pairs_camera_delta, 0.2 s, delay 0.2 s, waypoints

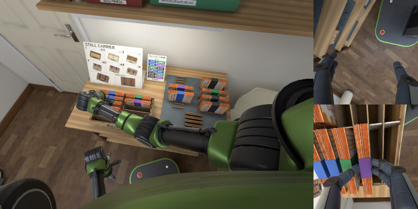R -319 17 875, 0 42 91, -16 89 -42, 20, tips 0 -20 145, 12 18 146, -12 18 146. L -278 375 840, -6 32 95, 35 90 -28, 126, tips 0 75 145, 12 -74 147, -12 -74 147. Base. Head -15 62. Camera 904, 0 -47 -88

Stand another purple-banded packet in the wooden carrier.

R: position x=+0 y=+2 z=+4 rotation rx=+0.1 ry=-0.1 rz=+0.0 grip=-14 thumb thumb_x=+0 thumb_y=+2 thumb_z=+0 index index_x=+0 index_y=-2 index_z=+0 middle middle_x=+0 middle_y=-3 middle_z=+0 | L: position x=+0 y=+0 z=+0 rotation rx=+0.2 ry=-0.2 rz=+0.1 | base forward=+0 left=+0 turn_left=+0.0 | head pan=+0.2 tilt=-0.1
